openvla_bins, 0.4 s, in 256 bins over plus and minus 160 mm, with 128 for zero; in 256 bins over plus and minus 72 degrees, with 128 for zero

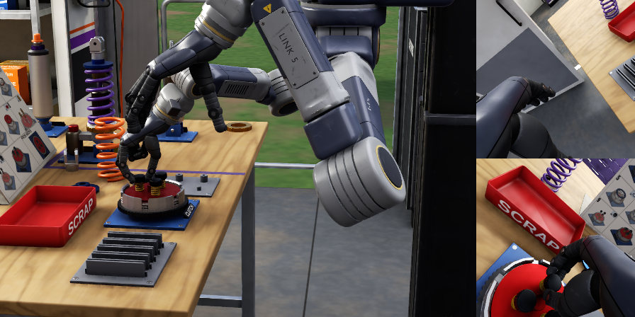R -206 38 1676, 1 96 29, -100 0 5, 16, tips 15 32 124, 24 63 124, 7 64 125, -10 40 61, -21 39 55. L -84 -50 1121, 1 96 29, 99 3 -14, 96, tips 15 12 123, 21 -106 124, 4 -106 125, -13 -107 122, -28 -104 102. Base. Camera 603, -1 -96 -29

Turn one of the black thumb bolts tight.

128 128 127 129 196 148 4 128 128 128 128 128 128 128 127 128 128 129 126 127 129 126 128 128 128 128 128 128 255 128 128 128 128 128 128 128 128 128 128 128 128 128 128 128 128 128 128
